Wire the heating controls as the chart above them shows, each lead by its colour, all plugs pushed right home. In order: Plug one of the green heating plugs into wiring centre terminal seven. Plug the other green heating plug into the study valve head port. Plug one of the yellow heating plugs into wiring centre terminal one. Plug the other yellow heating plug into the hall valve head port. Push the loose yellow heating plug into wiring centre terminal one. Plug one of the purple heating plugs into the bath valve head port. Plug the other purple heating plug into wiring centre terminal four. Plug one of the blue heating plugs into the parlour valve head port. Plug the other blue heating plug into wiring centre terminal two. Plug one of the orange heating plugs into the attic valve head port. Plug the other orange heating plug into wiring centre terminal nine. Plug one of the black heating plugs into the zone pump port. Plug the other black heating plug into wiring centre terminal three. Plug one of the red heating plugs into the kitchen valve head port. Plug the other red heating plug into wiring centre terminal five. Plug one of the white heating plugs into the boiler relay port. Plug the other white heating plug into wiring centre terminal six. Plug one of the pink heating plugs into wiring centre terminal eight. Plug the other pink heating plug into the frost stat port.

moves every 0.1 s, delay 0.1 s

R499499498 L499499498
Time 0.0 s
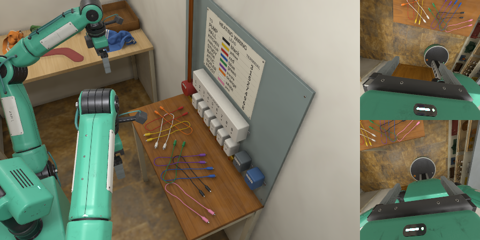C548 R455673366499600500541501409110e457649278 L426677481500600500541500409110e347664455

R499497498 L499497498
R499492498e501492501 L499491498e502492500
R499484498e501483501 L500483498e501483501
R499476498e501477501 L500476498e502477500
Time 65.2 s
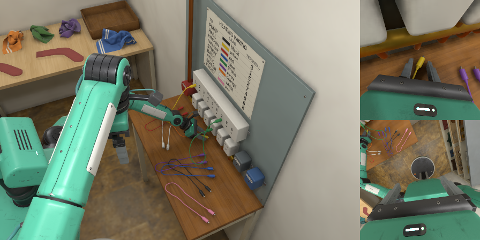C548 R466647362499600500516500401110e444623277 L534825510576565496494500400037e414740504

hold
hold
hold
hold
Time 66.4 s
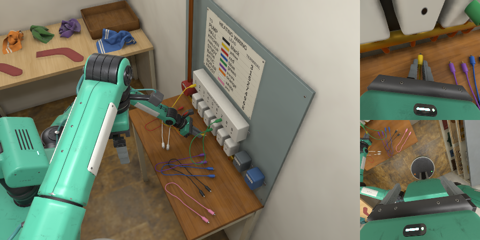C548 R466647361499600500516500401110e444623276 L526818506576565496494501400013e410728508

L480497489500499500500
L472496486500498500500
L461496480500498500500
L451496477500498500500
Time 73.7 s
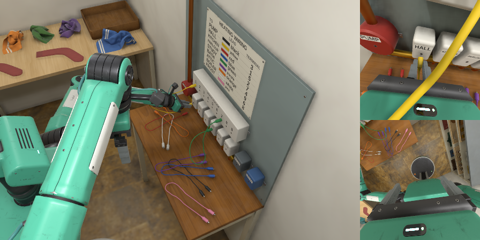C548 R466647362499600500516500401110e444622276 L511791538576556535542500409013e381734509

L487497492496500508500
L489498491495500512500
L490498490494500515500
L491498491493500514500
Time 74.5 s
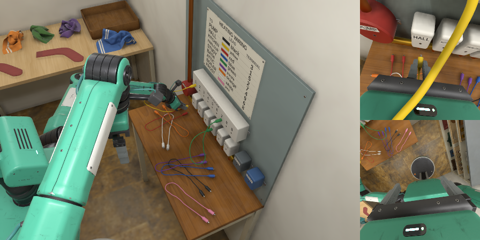C548 R466647362499600500516500401110e444622276 L507791535559576527541500409013e383732510

L500498499500500500500
hold
hold
hold
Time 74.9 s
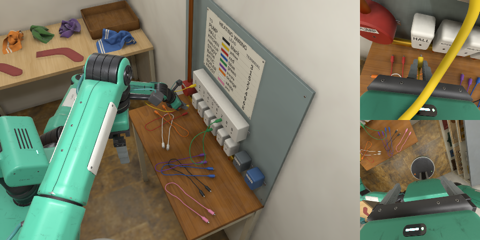C548 R466647362499600500516500401110e444622276 L507790535559576527541500409013e383732510

L504497505499499502500
L509495510498499504500
L512495510
L511496507499500502500
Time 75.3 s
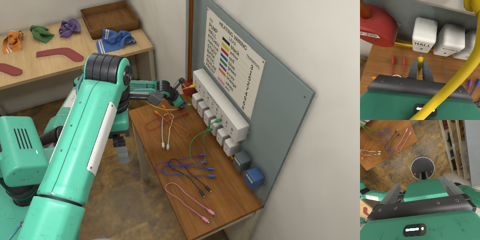C548 R466647362499600500516500401110e444622276 L510790538556578526542500409013e386735509

L509497504
L508497503
L509498503
L511499504501500499500
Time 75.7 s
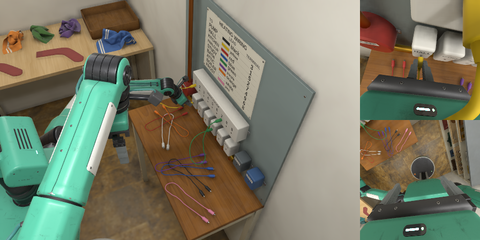C548 R465647361499600500516501401110e444622276 L513789540555580525542500409013e392739508

L509501504502500497500
L507502504503500494500
hold
hold
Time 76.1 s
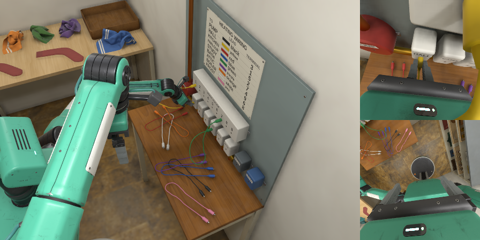C548 R465647361499600500516501401110e445622276 L514789540558577527542500409013e392740508

hold
hold
L501500500499500501500
L497499499499499503500
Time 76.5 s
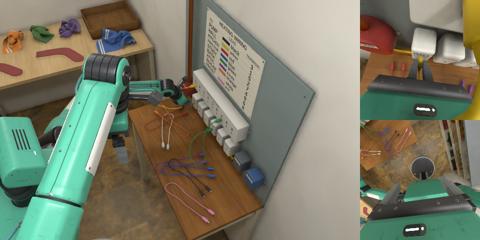C548 R466647361499600500516501401110e445622277 L514789540558577527542500409013e392740508

L497499498499499503500
hold
hold
hold
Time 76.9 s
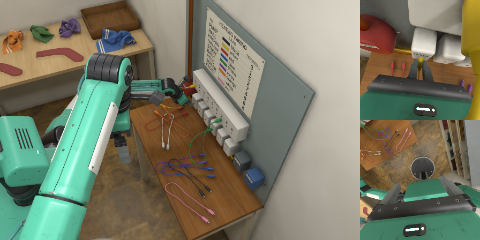C548 R466647362499600500516500401110e444622276 L514789540556579526542500409013e392739508

hold
hold
L499499499
L500499499500500501517
hold
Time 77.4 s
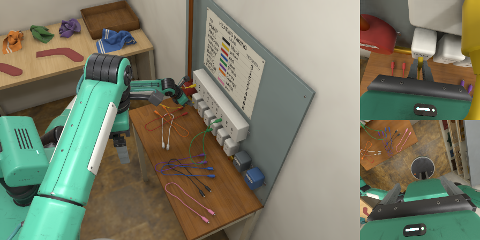C548 R466647362499600500516500401110e444622276 L514789540556579526542500409014e392740508

hold
L499499499
hold
hold
hold
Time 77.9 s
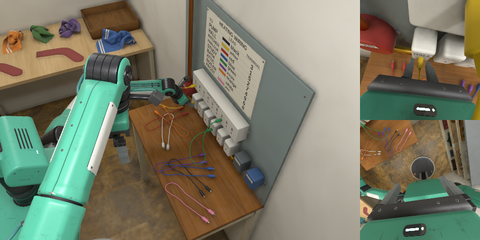C548 R466647362499600500516500401110e444622276 L514789540555579526542501409030e392740508

L487491493
L473485487
L460483483
L454487479
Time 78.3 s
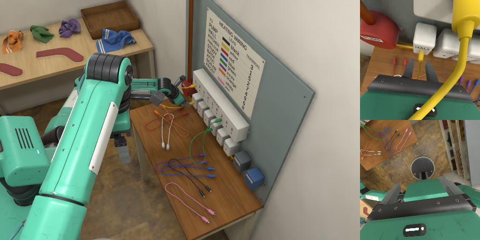C548 R466647362499600500516500401110e444622276 L505786536555579527542501409030e383730510

L450491477
L449494476e470432497
L449496476e475433491
L449496476e477439487
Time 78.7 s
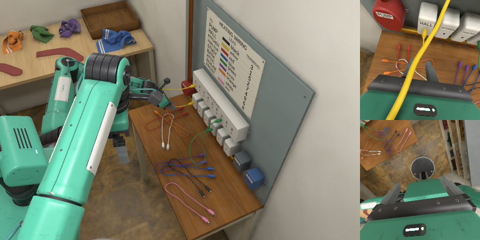C548 R466647362499600500516500401110e444622276 L488783528555579527542501409030e372708510

L448499476e478449485
L445501479
L446507488500498499500
L451519498500497499500
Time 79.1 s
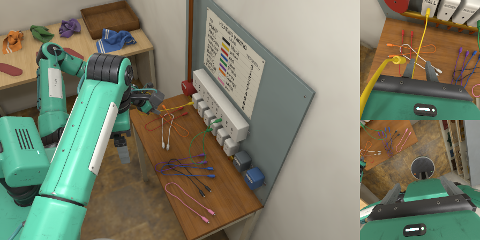C548 R466647361499600500516500401110e444623276 L464784519555579527543501410030e360684503

L461529511500496499500
L470536520500496500500
L476540526500496500500
L479539528501495500500
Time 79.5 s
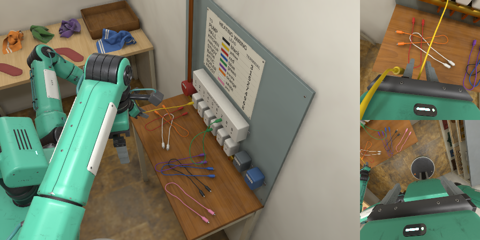C548 R466647362499600500516500401110e445623277 L450799527554579529548500412030e355690503

L486537530501495500500
L494533531501496500500
L510526530500497500500
L525516528500497500500
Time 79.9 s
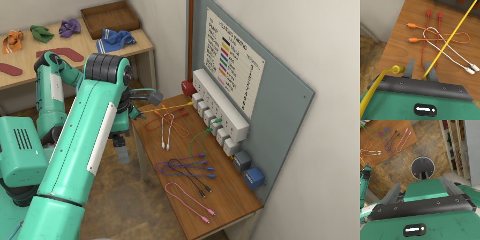C548 R466647362499600500516500401110e445623276 L449813540553578533553500415030e359701507

L535507524
L538501520
L540498518
L540498517
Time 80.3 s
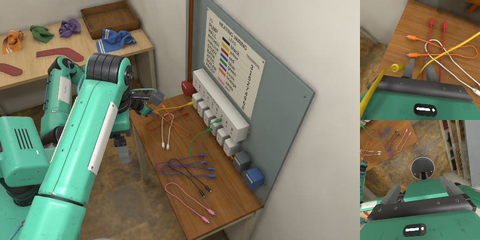C548 R466647362499600500516500401110e445623276 L464816549552578534554500416030e369711510

L540498517
L540498517
L540498518
L539498517
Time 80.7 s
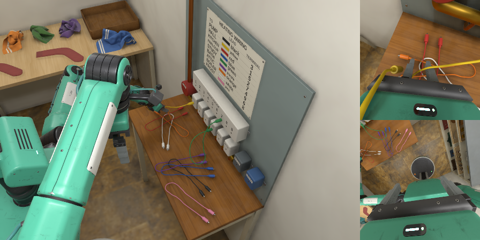C548 R466647362499600500516500401110e444623276 L479816556552578534554500416030e376720511

L537498516
L531498513
L518497508
L506497502
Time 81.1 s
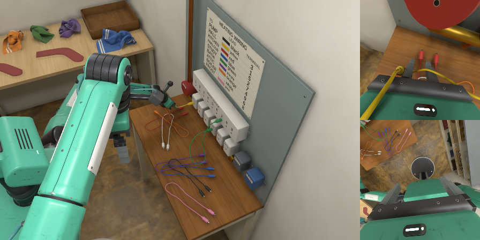C548 R466647362499600500516500401110e444623276 L494816563552578534554500416030e388733510

hold
hold
L499499499500500500500
hold
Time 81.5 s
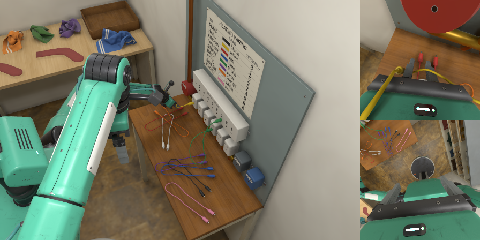C548 R466647362499600500516500401110e444623276 L494816563552578534554500416030e388733510

hold
hold
L487492492500501500500
L475487486
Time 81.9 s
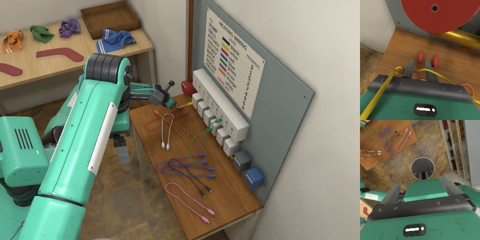C548 R466647362499600500516500401110e444623276 L493815562552578533554500416030e387732510

L469485483500502500500
L472487482500503500500
L475489482500503500500
L477492480500503500500
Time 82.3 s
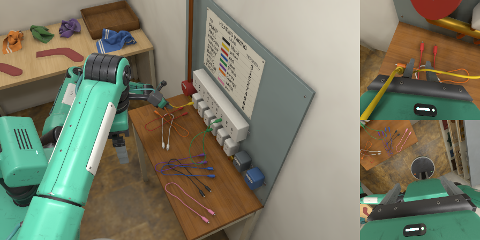C548 R466647362499600500516500401110e444623276 L481810555554578532551500414030e376720511

L480494474500504500500
L483495467500505500500
L488496459500506500500
L493497452500507500500
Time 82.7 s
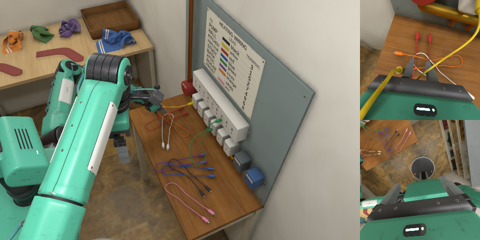C548 R466647362499600500516500401110e444623276 L475808542556578528545500411030e370711510

L500497450500508500500
L506498453500507500500
L511499457500506500500
L515500461500505500500
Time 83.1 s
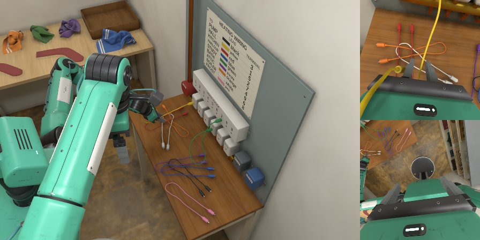C548 R466647362499600500516500401110e445623276 L476808525558578523537500407030e369709510

L518500464500504500500
L520500464500504500500
L523501466500504500500
L525501469500504500500
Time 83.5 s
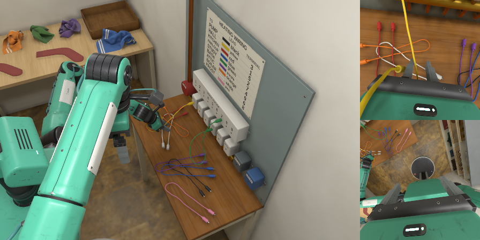C548 R466647362499600500516500401110e444623276 L485809509559578519531501405030e374717511

L516501480
hold
L499498499
hold
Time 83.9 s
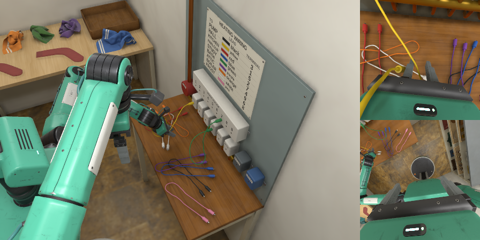C548 R466647362499600500516500401110e444623276 L490809504559578518529501404030e377722511

hold
hold
hold
hold
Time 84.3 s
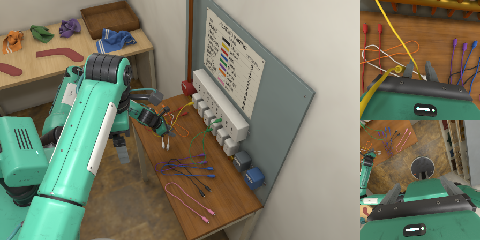C548 R466647362499600500516500401110e444623276 L490809504559578518529501404030e377721511

hold
L501499495495500497500
L502499492490500495500
L503500491488500495500
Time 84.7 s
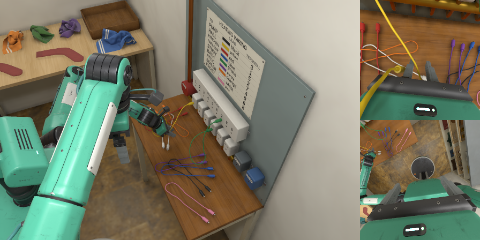C548 R466647362499600500516500401110e444623276 L490810502562577513529493404030e377721511

L503500490488500495500
L503500489488500494500
L502499490488501494500
L502500490488501495500
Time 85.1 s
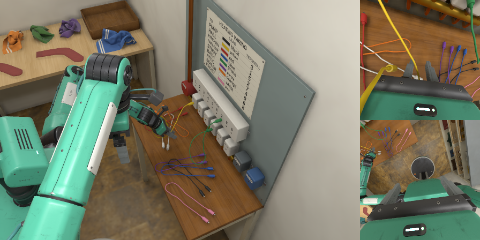C548 R466647362499600500516500401110e444623276 L492810499567574501527476407030e376721511

L502500490488500495500
L503500490488500495500
L503499491489501495500
L502499491491501495500
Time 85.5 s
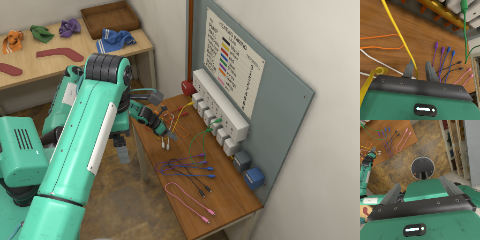C548 R466647362499600500516500401110e444623276 L493810496573567487524457413030e377721511

L501499493493500496500
L501499493494500497500
L501498494494500497500
L501498494494500497500
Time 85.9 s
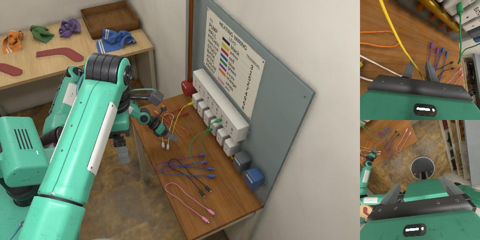C548 R466647362499600500516500401110e444623276 L494810494576563482522449417030e377722511

L501499494493500497500
L502499494493501496500
L502499494493500496500
L502498494492500496500
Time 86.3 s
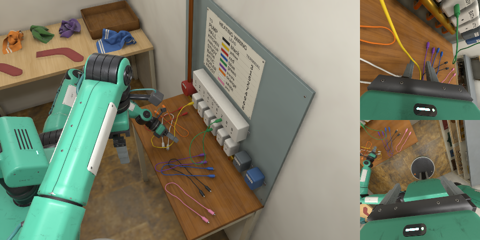C548 R466647362499600500516500401110e444623276 L495811492579557475520439423030e375727510

L502498493490500495500
L501499493489500494500
L501500493488500494500e485536490
L502498493488500494500e487538488
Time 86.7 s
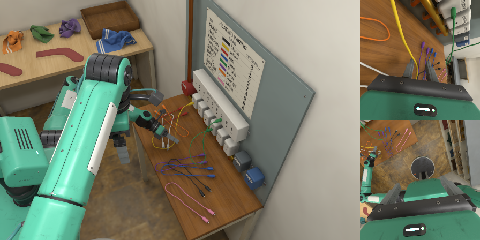C548 R466647362499600500516500401110e444623276 L496811489582548468515429432030e372735508

L502499492488500495500e488539486
L501499495492500496500e493526490
Le498511496
hold
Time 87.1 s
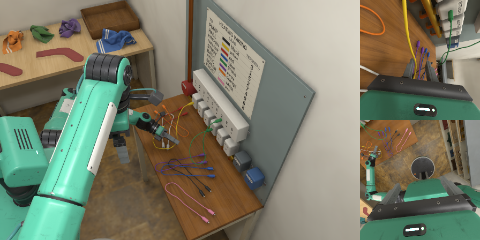C548 R466647362499600500516500401110e444623276 L497811488585537462510419443030e367749504

L499499498
hold
hold
L491495507505499503500e496486504
L484491514509498506500e493470508
